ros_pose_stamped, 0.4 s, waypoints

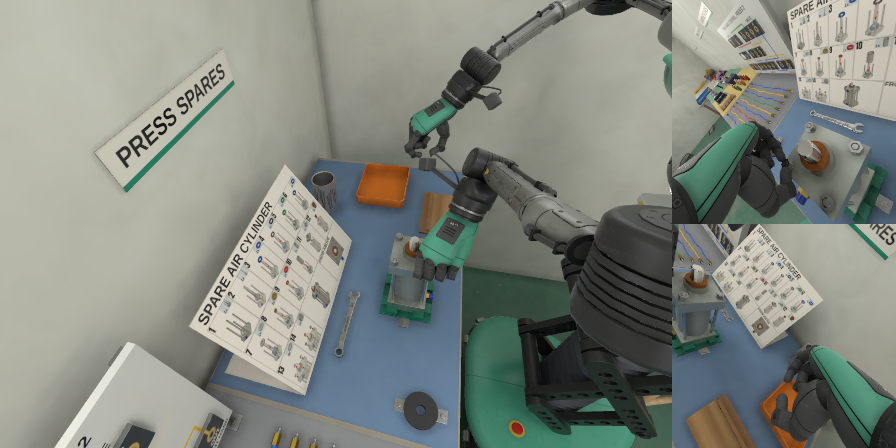R 480 -227 230, -1 1 -100, 90 43 0, 8, tips 17 30 106, 18 64 108, 6 44 74, -10 40 66, -21 39 60. L 440 77 183, 1 0 -100, -47 -88 0, 2, tips 18 -33 106, 18 -58 108, 6 -44 71, -10 -40 63, -21 -39 56. Base. Camera 475 452 729, 25 -63 -74, -96 -26 -10
right_pose: {position: {x: 0.4804, y: -0.2269, z: 0.2302}, orientation: {x: -0.535, y: -0.845, z: -0.003, w: 0.005}}
right_gripper: {position: 0.0083}
right_thumb: {thumb_x: 0.0171, thumb_y: 0.0304, thumb_z: 0.1063}
right_index: {index_x: 0.0176, index_y: 0.0636, index_z: 0.1077}
right_middle: {middle_x: 0.0065, middle_y: 0.0438, middle_z: 0.0739}
right_ring: {ring_x: -0.0097, ring_y: 0.0405, ring_z: 0.0662}
right_little: {little_x: -0.0215, little_y: 0.0391, little_z: 0.0595}
left_pose: {position: {x: 0.4403, y: 0.0769, z: 0.1832}, orientation: {x: 0.970, y: -0.242, z: 0.005, w: 0.000}}
left_gripper: {position: 0.0024}
left_thumb: {thumb_x: 0.0182, thumb_y: -0.0335, thumb_z: 0.1059}
left_index: {index_x: 0.0184, index_y: -0.0580, index_z: 0.1075}
left_middle: {middle_x: 0.0064, middle_y: -0.0438, middle_z: 0.0705}
left_ring: {ring_x: -0.0099, ring_y: -0.0399, ring_z: 0.0626}
left_little: {little_x: -0.0210, little_y: -0.0395, little_z: 0.0561}
base: {forward: 0.0000, left: 0.0000, turn_left: 0.000}

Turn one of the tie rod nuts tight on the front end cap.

right_pose: {position: {x: 0.4807, y: -0.2269, z: 0.2296}, orientation: {x: -0.535, y: -0.845, z: -0.002, w: 0.005}}
right_gripper: {position: 0.0081}
right_thumb: {thumb_x: 0.0173, thumb_y: 0.0305, thumb_z: 0.1063}
right_index: {index_x: 0.0175, index_y: 0.0635, index_z: 0.1075}
right_middle: {middle_x: 0.0064, middle_y: 0.0431, middle_z: 0.0734}
right_ring: {ring_x: -0.0097, ring_y: 0.0404, ring_z: 0.0659}
right_little: {little_x: -0.0211, little_y: 0.0392, little_z: 0.0590}
left_pose: {position: {x: 0.4430, y: 0.0774, z: 0.1828}, orientation: {x: 0.844, y: -0.537, z: 0.004, w: -0.002}}
left_gripper: {position: 0.0000}
left_thumb: {thumb_x: 0.0179, thumb_y: -0.0402, thumb_z: 0.1025}
left_index: {index_x: 0.0194, index_y: -0.0499, index_z: 0.1032}
left_middle: {middle_x: 0.0065, middle_y: -0.0439, middle_z: 0.0655}
left_ring: {ring_x: -0.0098, ring_y: -0.0398, ring_z: 0.0586}
left_little: {little_x: -0.0208, little_y: -0.0395, little_z: 0.0534}
base: {forward: 0.0001, left: -0.0001, turn_left: 0.000}
